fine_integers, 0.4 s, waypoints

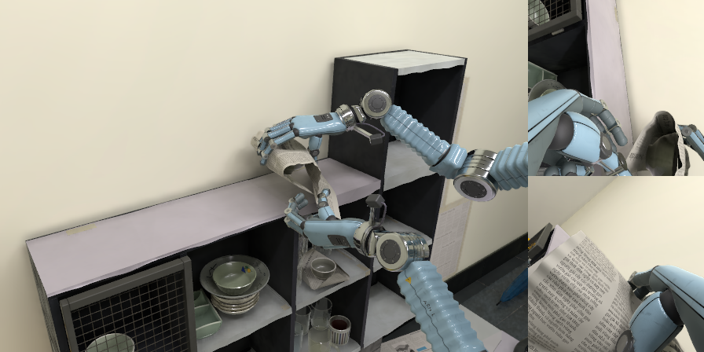R 679 -73 694, 33 7 -94, 59 76 26, 103, tips 16 28 127, 25 152 128, 6 143 128, -11 154 123, -28 146 106. L 555 6 666, 50 -81 29, -83 -36 43, 37, tips 16 -63 127, 25 -117 128, 6 -116 127, -9 -63 72, -20 -61 62. Camera 122 753 1091, 56 -73 -40, -79 -61 1
67945,-7316,69376,9588,26728,2564,10289,1616,2797,12671,2468,15182,12787,606,14289,12786,-1109,15378,12319,-2757,14595,10563,55482,594,66575,13597,-3883,14107,3729,1621,-6275,12691,2539,-11665,12753,636,-11643,12669,-921,-6281,7164,-2044,-6085,6248

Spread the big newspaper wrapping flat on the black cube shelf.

67924,-7331,69439,9583,26724,2575,8820,1619,3360,12781,2433,14826,12932,615,13670,12765,-1104,15362,12323,-2746,14431,10651,57696,-780,67230,13339,-2581,13849,3708,1616,-6146,12671,2520,-11714,12689,635,-11661,12674,-936,-6291,7185,-1970,-6091,6239
